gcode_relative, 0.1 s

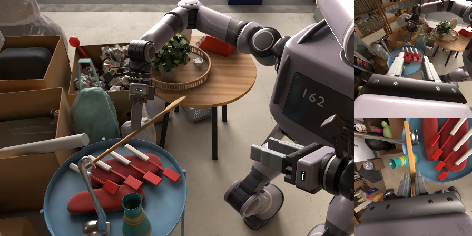R 441 -400 811, 45 32 -83, -48 -70 -53, 15. L 402 -17 997, -1 -93 -36, -95 12 -29, 46. Camera 820 164 1499, -49 -51 -70, -72 70 0

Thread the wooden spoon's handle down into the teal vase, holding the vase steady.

T1 G91 G1 X-5.0 Y6.8 Z20.6 A4.2 B0.7 C0.4 S0.1
T2 G91 G1 X-5.3 Y-16.3 Z3.5 A0.4 B-3.4 C2.1 S41.6
